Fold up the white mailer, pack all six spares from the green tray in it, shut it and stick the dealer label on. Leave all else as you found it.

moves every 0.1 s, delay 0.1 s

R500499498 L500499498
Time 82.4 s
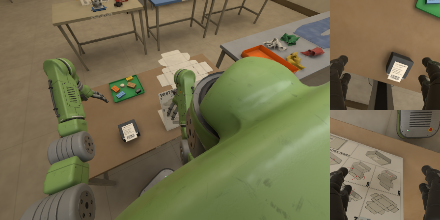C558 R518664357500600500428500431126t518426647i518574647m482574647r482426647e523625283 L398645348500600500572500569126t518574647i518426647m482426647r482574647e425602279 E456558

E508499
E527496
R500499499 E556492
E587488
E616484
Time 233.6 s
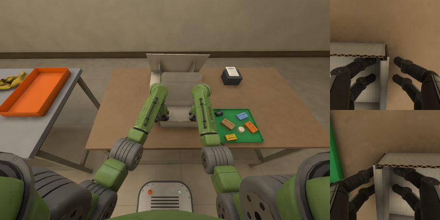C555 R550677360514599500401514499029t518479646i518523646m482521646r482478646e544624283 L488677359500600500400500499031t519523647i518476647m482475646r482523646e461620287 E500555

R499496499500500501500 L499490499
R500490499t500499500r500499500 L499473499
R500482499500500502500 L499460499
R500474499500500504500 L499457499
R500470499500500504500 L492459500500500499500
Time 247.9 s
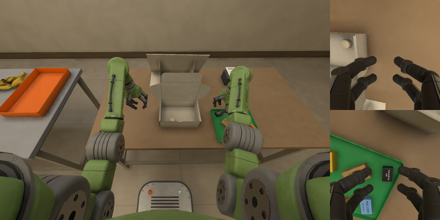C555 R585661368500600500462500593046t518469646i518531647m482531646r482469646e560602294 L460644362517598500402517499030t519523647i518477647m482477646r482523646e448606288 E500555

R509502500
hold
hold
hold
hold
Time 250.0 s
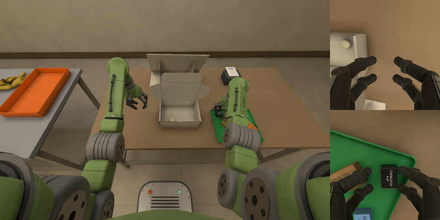C555 R589677369500600500467500594046t518469646i518531647m482531646r482469646e563609297 L460644362517598500402517499030t519523647i518477647m482477646r482523646e448606288 E500555

R500505498
R500507499
R499507499
R499504499
hold
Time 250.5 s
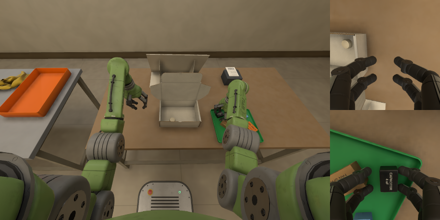C555 R589681368500600500467500594046t518469646i518531647m482531646r482469646e563610296 L460644362517598500402517499030t519523647i518477647m482477646r482523646e448606288 E500555

hold
Rt500502500i500497500m500497500r500502500
Rt500504500i500495500m500495500r500505500
Rt500504500
Rt500504500i500495500m500495500r500505500
Rt500504500i500495500m500495500r500505500
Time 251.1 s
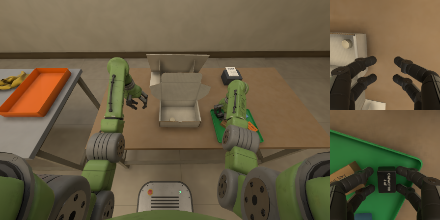C555 R589681368500600500467500594038t518473646i518527647m482527646r482473646e563610296 L460644362517598500402517499030t519523647i518477647m482477646r482523646e448606288 E500555

Rt500504500i500495500m500495500
Rt500504500i500495500m500495500r500504500
Rt500504500i500495500m500495500r500505500
Rt500502499i500497499m500497499r500503499
Rt500507498i500489497m500490497r500511497
Rt500512496i500482493m500482493r500518493
Rt500514495i500480492m500480492r500520492
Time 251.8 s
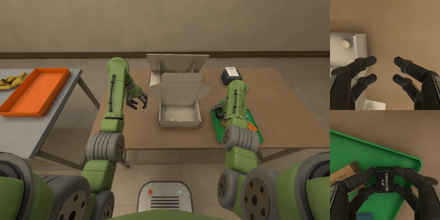C555 R589681368500600500467500594028t518478646i518522647m482522647r482478646e563610296 L460644362517598500402517499030t519523647i518477647m482477646r482523646e448606288 E500555

Rr500519493
Rm500481493
hold
Rt500512496
hold
R500496499
R500484499
R499471499500499500500
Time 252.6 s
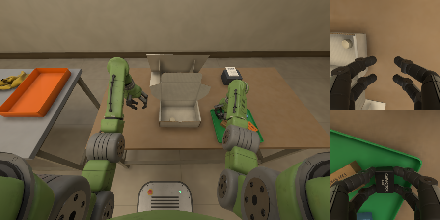C555 R589680368500600500467500594026t518478646i518521646m482521646r482478646e563610296 L460644362517598500402517499030t519523647i518477647m482477646r482523646e448606288 E500555

R499459499500496500500
R498452499500493500500
R492453498500491500500
R486459497499489500500
R481473496499486500500
